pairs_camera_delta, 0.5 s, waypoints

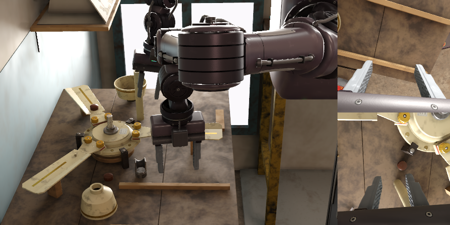R -58 -54 1581, -16 90 40, -98 -11 -14, 38. L 21 115 1227, 3 86 51, 99 -9 9, 67. Base. Camera 861, -3 -86 -50

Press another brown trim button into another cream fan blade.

R: position x=-40 y=+48 z=+15 rotation rx=+19.0 ry=-1.7 rz=-11.3 | L: position x=+0 y=+1 z=-1 rotation rx=+0.2 ry=+0.0 rz=+0.1 | base forward=+0 left=+0 turn_left=+0.0
